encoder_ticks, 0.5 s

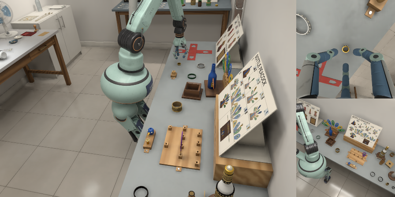R joints -59 34 116 -14 27 -103, 210 379 859, 0 -1 -100, -100 9 0, 46, tips 0 -31 147, 26 15 146, -27 16 147. Torso joints 286. Base. Camera 400 -1211 1650, -23 77 -59, 97 23 -8
1382,2436,3370,1883,2353,872,46,0,-31,147,26,15,146,-27,16,147,286,0,0,2048

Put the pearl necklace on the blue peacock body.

1380,2468,3363,1874,2329,885,46,0,-31,146,26,15,146,-27,16,147,286,0,0,2048
